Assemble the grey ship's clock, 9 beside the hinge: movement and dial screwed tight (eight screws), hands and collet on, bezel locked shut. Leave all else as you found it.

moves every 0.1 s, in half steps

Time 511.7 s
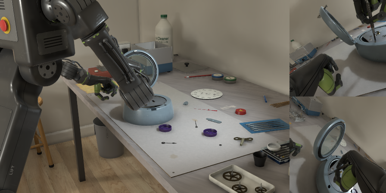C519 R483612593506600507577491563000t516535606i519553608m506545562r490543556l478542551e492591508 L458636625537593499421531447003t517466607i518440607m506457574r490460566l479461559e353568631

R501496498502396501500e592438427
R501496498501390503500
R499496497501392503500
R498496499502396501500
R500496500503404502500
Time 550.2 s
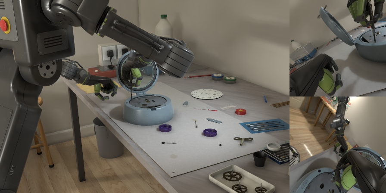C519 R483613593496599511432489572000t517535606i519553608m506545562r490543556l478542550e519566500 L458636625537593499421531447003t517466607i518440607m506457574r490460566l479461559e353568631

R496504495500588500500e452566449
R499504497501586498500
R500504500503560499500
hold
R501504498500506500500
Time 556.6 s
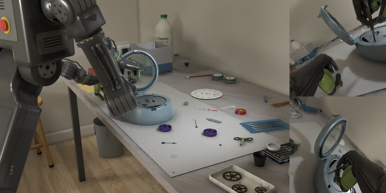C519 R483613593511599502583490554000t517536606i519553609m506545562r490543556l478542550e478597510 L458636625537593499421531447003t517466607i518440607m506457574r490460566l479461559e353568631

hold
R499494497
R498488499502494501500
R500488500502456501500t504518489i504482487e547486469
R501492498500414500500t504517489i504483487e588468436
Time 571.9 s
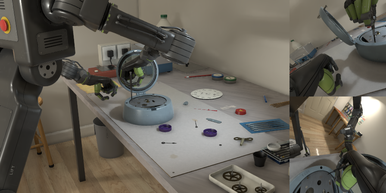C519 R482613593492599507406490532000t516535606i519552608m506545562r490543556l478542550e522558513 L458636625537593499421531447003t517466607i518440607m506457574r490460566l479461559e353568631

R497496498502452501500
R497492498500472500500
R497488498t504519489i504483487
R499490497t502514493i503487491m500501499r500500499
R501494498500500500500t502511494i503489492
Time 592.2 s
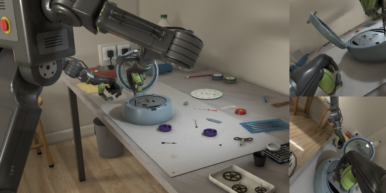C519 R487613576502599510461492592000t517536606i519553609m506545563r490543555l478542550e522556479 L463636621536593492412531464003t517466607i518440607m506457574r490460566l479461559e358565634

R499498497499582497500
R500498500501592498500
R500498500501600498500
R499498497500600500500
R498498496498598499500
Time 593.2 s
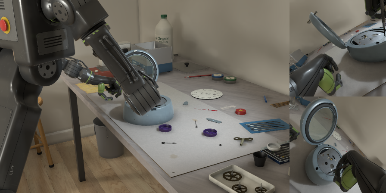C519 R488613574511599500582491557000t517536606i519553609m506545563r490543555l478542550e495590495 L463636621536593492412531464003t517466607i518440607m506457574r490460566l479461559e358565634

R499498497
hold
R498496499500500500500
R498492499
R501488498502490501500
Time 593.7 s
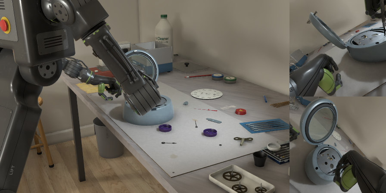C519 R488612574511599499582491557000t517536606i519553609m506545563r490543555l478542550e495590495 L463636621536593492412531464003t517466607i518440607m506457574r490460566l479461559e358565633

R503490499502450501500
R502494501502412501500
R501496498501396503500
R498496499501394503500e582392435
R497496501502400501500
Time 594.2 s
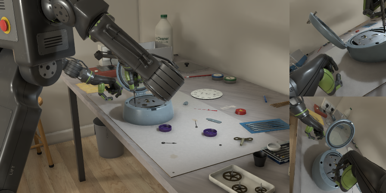C519 R488611575508599506521492597000t517536606i519553609m506545563r490543555l478542550e512572479 L463635620536593492412531464003t517466607i518440607m506457574r490460566l479461559e358565633

R497498501502406501500
R499496502501414503500
R499496502501424503500e542430521
R500496500502428501500e537438532
R503496499502428501500
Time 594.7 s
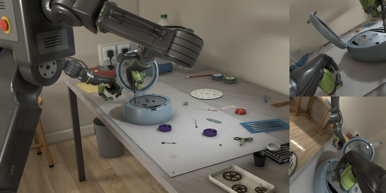C519 R488611575502600510447493584000t517536606i519553609m506545563r490543555l478542550e524552481 L463636620536593492412531464003t517466607i518440607m506457574r490460566l479461559e358565633

R497498501501426503500
R494498501501422503500
R494498501502410501500
R493496500502398501500
R493498500500394500500e494510607
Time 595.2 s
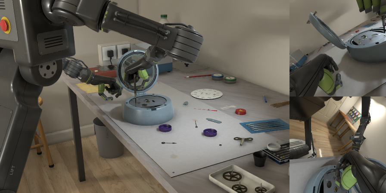C519 R487611576493599508403491521000t517536606i519553609m506545563r490543555l478542550e525554498 L463636620536593492412531464003t517466607i518440607m506457574r490460566l479461559e358565633

R494498498500392500500
R495498497500392500500
R493498496500396500500e476494602
R495498497499432497500
R499500497499474497500
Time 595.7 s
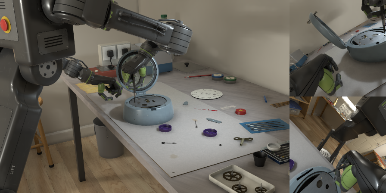C519 R485611575489599500423491437000t517536606i519553609m506545563r490543555l478542550e521554523 L463636621536593492412531464003t517466607i518440607m506457574r490460566l479461559e357565633

hold
hold
hold
hold
Rt502512494i503487491
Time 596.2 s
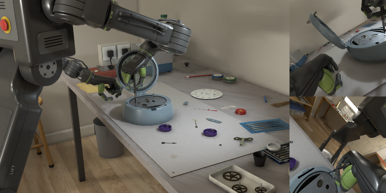C519 R486611575489599499424491436000t517536606i519553609m506545563r490543555l478542550e521554523 L463636620536593492412531464003t517466607i518440607m506457574r490460566l479461559e357565633

hold
hold
hold
hold
hold
R499502497500474500500
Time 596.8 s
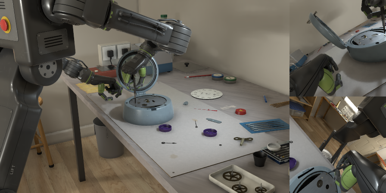C519 R486611575489599499425491434000t517536606i519553609m506545563r490543555l478542550e521554523 L463636621536593492412531464003t517466607i518440607m506457574r490460566l479461559e357565633

R499504497500452500500
R498502499500464500500
hold
hold
hold
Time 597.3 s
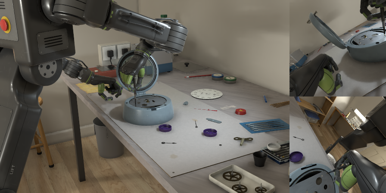C519 R486612575490599497441491420000t517536606i519553609m506545563r490543555l478542550e519554528 L463636621536593492412531464003t517466607i518440607m506457574r490460566l479461559e357565633

hold
hold
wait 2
R499500497
R501502498
R501502498500508500500
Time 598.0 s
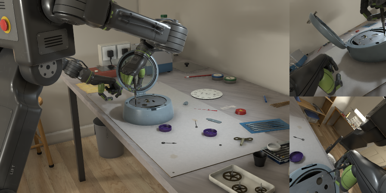C519 R486613575490599497440491420000t517536606i519553609m506545563r490543555l478542550e519554528 L463636621536593492412531464003t517466607i518440607m506457574r490460566l479461559e357565633

R498502499501522498500
R498500499501546498500
R500500500500570500500e519504446
R503500499500588500500
R503500499500598500500
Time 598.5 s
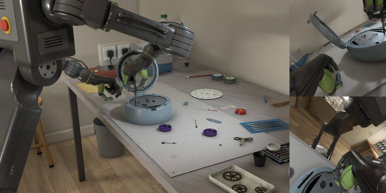C519 R486613575491600503406492467000t517536606i519553608m506545563r490543555l478542550e522555517 L463636621536593492412531464003t517466607i518440607m506457574r490460566l479461559e357565633

R503500499500602500500
R504500498502604501500e514492396
R504500498502604501500
R502500497500602500500
R501500498500592500500
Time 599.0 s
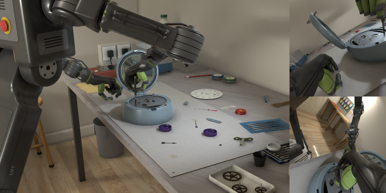C519 R487613576497600509419492557000t517536606i519553608m506545563r490543555l478542550e525553490 L463636620536593492412531464003t517466607i518440607m506457574r490460566l479461559e357565634

R499498497500582500500
R498498496500576500500e484514451
R495498497503574499500e469546453
R497498498501576498500e455570460
R498498496500582500500e445582475
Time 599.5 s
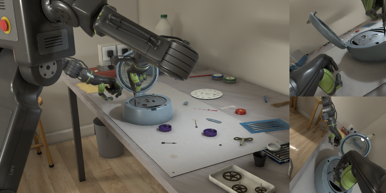C519 R488613575504599509476492597000t517536606i519553608m506545563r490543555l478542550e519560477 L463635620536593492412531464003t517466607i518440607m506457574r490460566l479461559e358565633

R499500497500592500500
R501498498499600497500
R499498497499602497500
R497498498499602497500
R495498497498604499500
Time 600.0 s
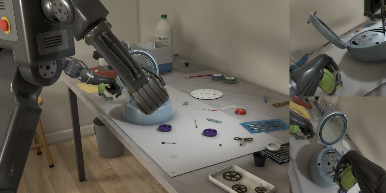C519 R488613575510599504563491577000t517536606i519553608m506545563r490543555l478542550e500585483 L463636620536593492412531464003t517466607i518440607m506457574r490460566l479461559e358565633

R495498497498582499500
R495498497498540499500
hold
hold
R499500497498500499500
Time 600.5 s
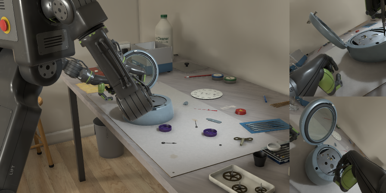C519 R488613574510599501582491557000t517536606i519553608m506545563r490543555l478542550e489593492 L463636620536593492412531464003t517466607i518440607m506457574r490460566l479461559e358565633

hold
hold
R498492499
R500486500499492502500e514492504
R502488501499454502500e549468470
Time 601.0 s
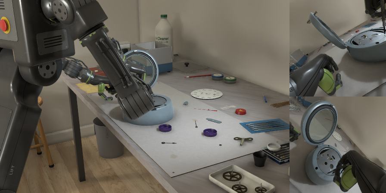C519 R488611575510599500578492562000t517536606i519553608m506545563r490543555l478542550e490593493 L463636621536593492412531464003t517466607i518440607m506457574r490460566l479461559e358565633

R502492501500414500500e582436432
R501496498500396500500e594410421
R500496500502394501500
R500498500501396503500
R497498501501402503500
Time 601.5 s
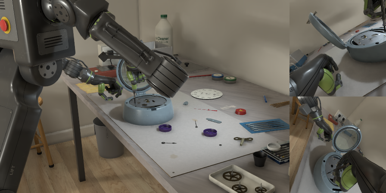C519 R488611575507600507495494600000t517536606i519553608m506545563r490543555l478542550e512571477 L463636620536593492412531464003t517466607i518440607m506457574r490460566l479461559e358565633

R497496501503410502500
R497496501503418502500e550424519
R500496500501422503500e543436536
R503496499500424500500
R497498501502422501500
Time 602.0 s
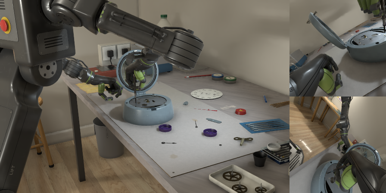C519 R488611575500600510428493569000t517536606i519553608m506545563r490543555l478542550e523555483 L463636620536593492412531464003t517466607i518440607m506457574r490460566l479461559e358565634

R494498501501416503500
R494498501501406503500
R493498500502396501500
R494498498500392500500
R494498498500392500500e488498612
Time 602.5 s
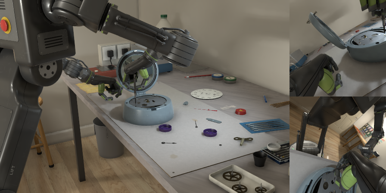C519 R486611575491599506402492484000t517536606i519553608m506545563r490543555l478542550e523558505 L463636621536593492412531464003t517466607i518440607m506457574r490460566l479461559e358565633

R495498497501392498500
R496498495499404497500
R498498496498446499500
hold
R499500497499498497500
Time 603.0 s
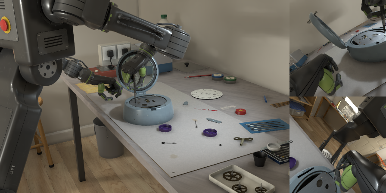C519 R486611575489599500424492435000t517536606i519553608m506545563r490543555l478542550e520557522 L463636621536593492412531464003t517466607i518440607m506457574r490460566l479461559e357565633

hold
hold
hold
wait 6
R499502497502474501500e495492526
R501506496502450501500e493478543
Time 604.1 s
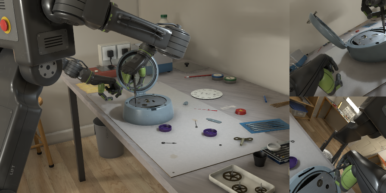C519 R486612575490599499429492430000t517536606i519553608m506545563r490543555l478542550e519556524 L463636620536593492412531464003t517466607i518440607m506457574r490460566l479461559e357565633

R499504497500462500500
hold
Rt501513493
hold
hold
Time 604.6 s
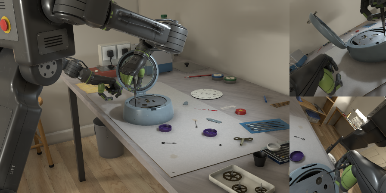C519 R486612575490599497442492419000t517536606i519553608m506545563r490543555l478542550e519554528 L463636621536593492412531464003t517466607i518440607m506457574r490460566l479461559e357565633

hold
hold
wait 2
Re502492504
R499500497
R501502498500508500500e506484502
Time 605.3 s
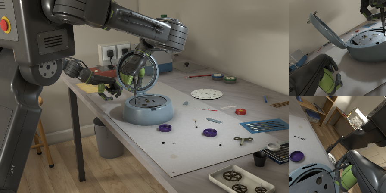C519 R486613575490599498442492419000t517536606i519553608m506545563r490543555l478542550e519553528 L463636621536593492412531464003t517466607i518440607m506457574r490460566l479461559e357565633

R499502497500522500500e510488492
R501502498500546500500
R501502498500570500500
R501502498500588500500
R503502499500600500500
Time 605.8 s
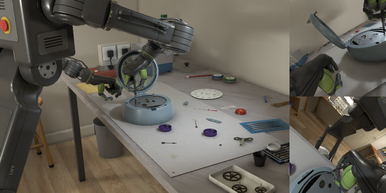C519 R486613575491600502410493457000t517536606i519553608m506545563r490543555l478542550e523553517 L463636621536593492412531464003t517466607i518440607m506457574r490460566l479461559e357565634

R503500499500604500500
R501500498500604500500
R501500498502604501500
R502500497502602501500
R502500497500592500500
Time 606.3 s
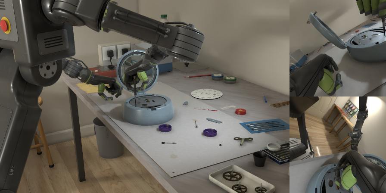C519 R487613576497600509413493549000t517536606i519553608m506545563r490543555l478542550e526552491 L463636620536593492412531464003t517466607i518440607m506457574r490460566l479461559e357565634

R499500497500580500500
R497500498502576501500e487510455
R497500498502574501500e472542455
R497500498500576500500e461566462
R498500496499582497500
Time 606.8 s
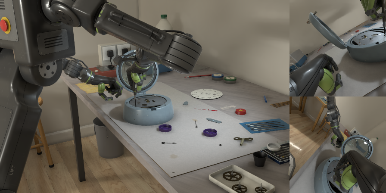C519 R487613575503600509467492594000t517536606i519553608m506545563r490543555l478542550e521558478 L463636620536593492412531464003t517466607i518440607m506457574r490460566l479461559e358565634

R499500497499590497500e448582494
R500500500501598498500
R501500498501604498500
R499500497499604497500
R497500498498604499500e414590582
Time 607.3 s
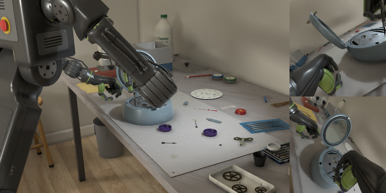C519 R488613575509599504554492584000t517536606i519553608m506545563r490543555l478542550e503583484 L463636620536593492412531464003t517466607i518440607m506457574r490460566l479461559e358565634

R495498497498586499500
R495498497498544499500
hold
R501500496
hold
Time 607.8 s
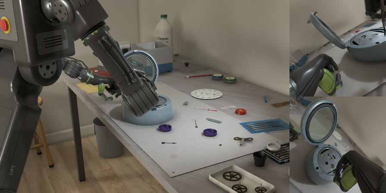C519 R488613574510600500582492557000t517536606i519553608m506545563r490543555l478542550e494591494 L463636621536593492412531464003t517466607i518440607m506457574r490460566l479461559e358565633

R501496498
R501490498
R501486498502480501500
R500490500502438501500
R501494498502406501500
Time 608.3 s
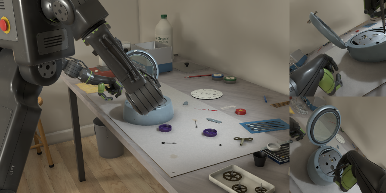C519 R488611575510600502568492573000t517536606i519553608m506545563r490543555l478542550e499587489 L463636621536593492412531464003t517466607i518440607m506457574r490460566l479461559e358565633

R501496498502394501500e590400426
R500498500501394503500
R499498502501398503500
R498496503502406501500
R499496502502416501500e544426510
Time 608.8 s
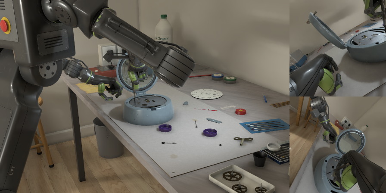C519 R488611575505600507480494598000t517536606i519553608m506545563r490543555l478542550e518563477 L463636620536593492412531464003t517466607i518440607m506457574r490460566l479461559e358565634

R499496502501422503500e542432528
R500496500501426503500e530452537
R500498500502424501500
R496496502502422501500
R494496501502414501500
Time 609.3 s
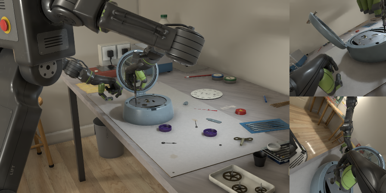C519 R487611576498600508420493560000t517536606i519553608m506545563r490543555l478542550e525553487 L463636620536593492412531464003t517466607i518440607m506457574r490460566l479461559e358565633

R493498500502402501500
R493498500500394500500
R493498500500392500500e491506611
R494498498500392500500
R495498497498390499500
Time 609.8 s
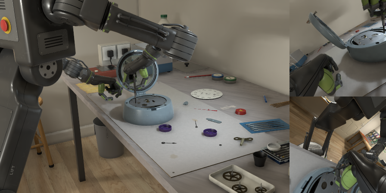C519 R486611575491600504405492469000t517536606i519553608m506545563r490543555l478542550e523556513 L463636621536593492412531464003t517466607i518440607m506457574r490460566l479461559e358565633

R498498496498414499500
R499500497498458499500
hold
hold
R499498497
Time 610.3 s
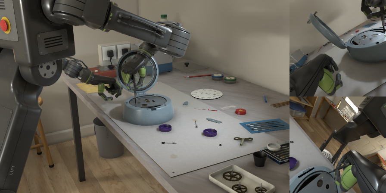C519 R486611575490600499424492435000t517536606i519553608m506545563r490543555l478542550e520556523 L463636621536593492412531464003t517466607i518440607m506457574r490460566l479461559e357565633

hold
hold
hold
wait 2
R500498500500544500500e513498463
R500498500500588500500
